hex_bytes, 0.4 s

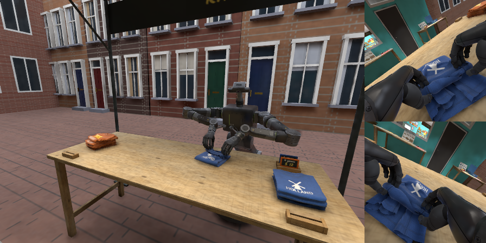R 226 494 1231, 4 95 -32, -60 -23 -77, 23, tips 15 28 124, 21 66 125, 4 66 125, -12 66 121, -28 68 109. L 313 493 1139, -32 95 3, 76 23 61, 23, tips 15 -28 125, 21 -65 125, 4 -65 125, -12 -66 121, -28 -68 109. Base. Camera 545, 0 22 98, 100 0 0

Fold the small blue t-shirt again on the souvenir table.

8406B87A699583886E9C17FF7B57FD80184D8017FF84E8017FF83F8017FC84380183D94F7AF66F82E78C9FC80083F7FE8007B87FF7FF7C48007FF7B88018087BD801800800800
